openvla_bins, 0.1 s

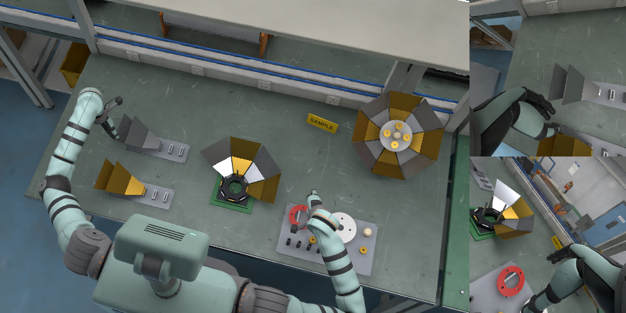R 240 173 1579, 2 41 91, 4 -91 41, 81, tips 13 -10 103, 17 85 106, 3 88 105. L -410 -72 1712, 44 74 51, 52 25 -82, 15, tips 12 -26 105, 20 -53 105, 5 -53 105. Base. Camera 1718, -1 -41 -91

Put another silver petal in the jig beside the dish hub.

128 128 128 128 128 128 255 128 128 128 128 128 128 128 128 128 128 128 128 128 128 128 47 128 128 128 128 128 128 128 128 128 127 132 129
